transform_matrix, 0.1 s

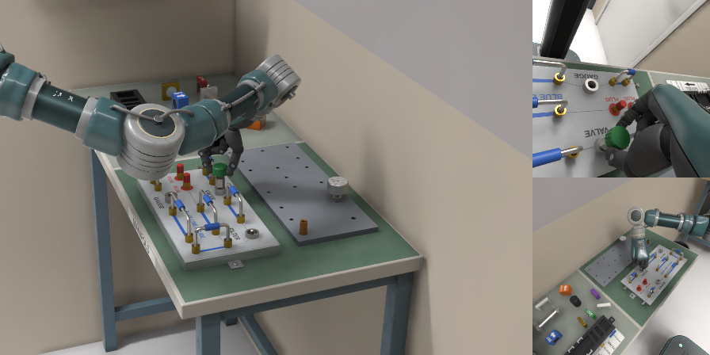R 540 -110 64, -1 -1 -100, -76 65 0, 12, tips 15 28 124, 15 66 125, 7 44 65, -10 41 58, -21 41 52. Base. Camera 8 -1581 840, 35 82 -45, 92 -38 2
matrix: -0.649 -0.760 -0.007 0.540 -0.760 0.650 -0.010 -0.110 0.012 -0.001 -1.000 0.064; gripper: 0.012; thumb: 0.015 0.028 0.124; index: 0.015 0.066 0.125; middle: 0.007 0.044 0.065; ring: -0.010 0.041 0.058; little: -0.021 0.041 0.052
base: 0.000 0.000 0.000

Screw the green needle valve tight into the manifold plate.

matrix: -0.879 -0.477 -0.003 0.540 -0.477 0.879 -0.009 -0.111 0.007 -0.007 -1.000 0.063; gripper: 0.000; thumb: 0.018 0.055 0.114; index: 0.020 0.037 0.114; middle: 0.007 0.044 0.064; ring: -0.010 0.041 0.057
